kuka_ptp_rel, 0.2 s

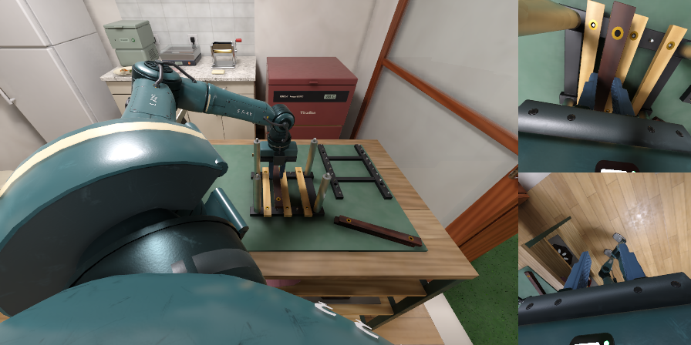R joints 141 74 -127 107 -74 98 -103, 388 -391 322, 0 1 -100, -73 -68 0, 46. L joints 98 79 -120 97 -91 68 76, 397 464 91, 0 0 -100, 84 -54 0, 23. Torso joints 476. Base. Head 57 43. Camera 74 70 569, 40 62 -68, 84 -54 0

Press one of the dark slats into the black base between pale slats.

R: PTP_REL {A1 0.03, A2 0.00, A3 0.01, A4 0.06, A5 0.01, A6 0.02, A7 0.06}
L: PTP_REL {A1 -0.44, A2 -0.01, A3 -0.15, A4 -0.16, A5 -0.09, A6 -0.59, A7 -0.11}
L: GRIP(0.0)
